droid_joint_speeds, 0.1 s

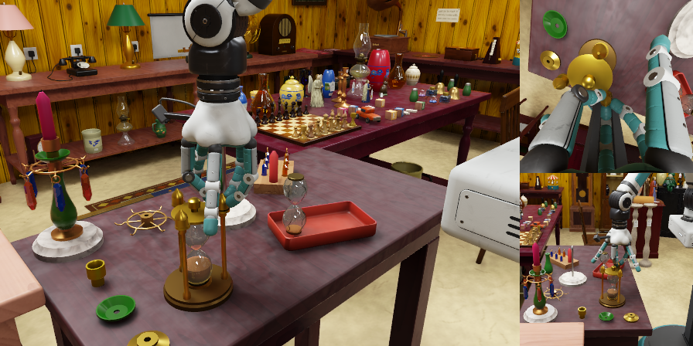R joints -36 26 111 0 43 151, 462 289 160, 0 0 -100, -44 -90 0, 12, tips 0 -15 146, 96 -32 143, 8 11 146, -9 11 146, -99 -32 140. Torso joints 718. Camera -24 628 433, 71 -60 -37, -65 -76 0

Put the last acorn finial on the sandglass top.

[0.01, 0.00, 0.00, 0.02, 0.01, 0.97, 1.00, 0.000, 0.000, 0.000, 0.000, 0.000, 0.000, 0.000, 0.000, 0.000, 0.000, 0.000, 0.000, 0.000, 0.000, 0.000, 0.000]
